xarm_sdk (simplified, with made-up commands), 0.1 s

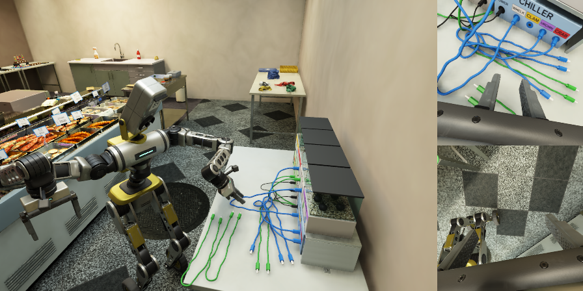R 350 -461 362, 0 0 -100, 0 -100 0, 110. L 551 195 173, 45 50 -74, 74 -67 0, 32. Base. Camera 1105 -544 911, -61 65 -45, 74 68 -2
right.set_servo_cartesian([350.1, -460.5, 362.0, 180.0, 0.0, 0.0])
right.set_gripper_position(850)
left.set_servo_cartesian([551.5, 195.2, 173.2, 179.8, -42.2, 47.8])
left.set_gripper_position(250)
base.move(0.0, 0.0, 0.0)

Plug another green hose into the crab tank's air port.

right.set_servo_cartesian([349.9, -460.4, 361.7, 180.0, 0.0, 0.0])
left.set_servo_cartesian([540.6, 184.3, 162.2, 179.8, -42.2, 57.8])
base.move(0.2, 0.1, 0.0)
